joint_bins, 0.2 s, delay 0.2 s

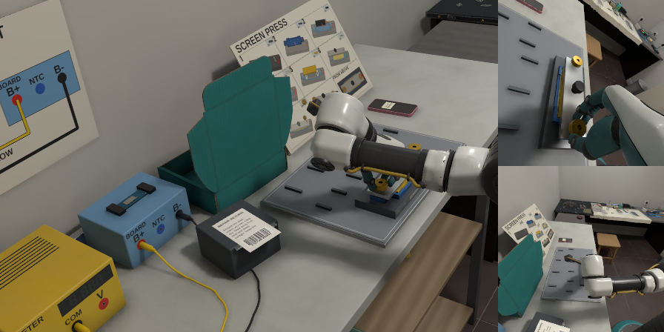R joints 32 1 61 -33 -110 114, 471 -346 73, 0 0 -100, -53 -85 0, 20, tips 16 29 124, 24 63 126, 6 65 126, -10 43 56, -22 42 51. Torso joints 444. Base. Camera 167 634 771, 45 -72 -53, -88 -46 -12

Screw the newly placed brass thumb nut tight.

111 127 155 119 148 83 66 128 122 129 128 132 129 128 132 129 128 128 128 128 128 128 128 128 128 128
